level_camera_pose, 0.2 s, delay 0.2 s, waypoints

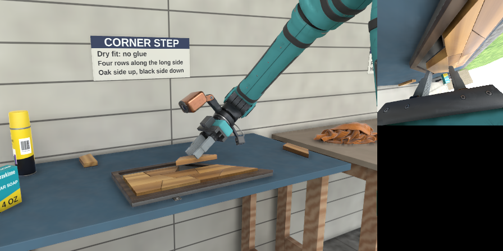R 12 262 867, -67 62 -41, 44 -12 -89, 42. Camera 325, 0 20 98, 100 1 0
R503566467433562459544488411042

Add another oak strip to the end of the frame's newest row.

R503567467433562458544488411030
